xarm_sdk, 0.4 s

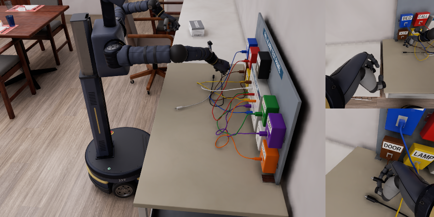R 710 -39 49, 12 45 -89, 97 -26 0, 1, tips 17 34 107, 18 56 108, 7 44 65, -10 41 58, -22 41 52. L 437 251 224, 4 -50 -87, -100 -7 0, 13, tips 17 -27 107, 17 -67 107, 6 -43 74, -10 -40 66, -21 -39 59. Base. Camera 173 -1664 941, 7 82 -57, 99 -12 -4
right.set_servo_cartesian([709.6, -39.3, 48.6, -179.9, -27.6, 74.9])
right.set_gripper_position(9)
right.move_thumb(17.4, 33.9, 106.5)
right.move_index(18.5, 56.0, 108.5)
right.move_middle(6.6, 43.9, 64.5)
right.move_ring(-10.0, 41.4, 57.5)
right.move_little(-21.7, 41.0, 52.2)
left.set_servo_cartesian([437.2, 250.8, 224.3, 180.0, -30.0, -85.7])
left.set_gripper_position(118)
left.move_thumb(17.0, -26.8, 106.6)
left.move_index(17.4, -67.2, 107.4)
left.move_middle(5.7, -43.0, 73.7)
left.move_ring(-9.6, -39.9, 65.6)
left.move_little(-20.9, -38.8, 59.4)
base.move(0.0, 0.0, 0.0)

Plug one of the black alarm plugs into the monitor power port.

right.set_servo_cartesian([708.9, -39.6, 78.7, -179.8, -27.6, 74.9])
right.set_gripper_position(3)
right.move_thumb(17.6, 40.0, 103.5)
right.move_index(19.7, 49.1, 104.4)
right.move_middle(6.6, 44.9, 62.5)
right.move_ring(-10.0, 42.4, 55.5)
right.move_little(-21.5, 41.3, 51.4)
left.set_servo_cartesian([437.1, 250.9, 224.3, 180.0, -30.0, -85.7])
left.set_gripper_position(116)
left.move_thumb(16.8, -26.7, 106.6)
left.move_index(17.4, -67.3, 107.5)
left.move_middle(5.7, -43.1, 73.8)
left.move_little(-21.3, -38.1, 58.7)
